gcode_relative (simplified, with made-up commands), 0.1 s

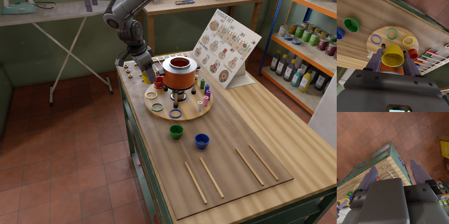R 554 -106 318, 0 0 -100, 0 -100 0, 94. L 208 378 202, -25 -16 -96, 54 -84 0, 57. Base. Camera 95 1215 735, 3 -76 -65, -100 -4 0

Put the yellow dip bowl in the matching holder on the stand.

T2 G91 G1 X2.2 Y-20.0 Z5.0 A-0.2 B-0.1 C-2.4 S50.2
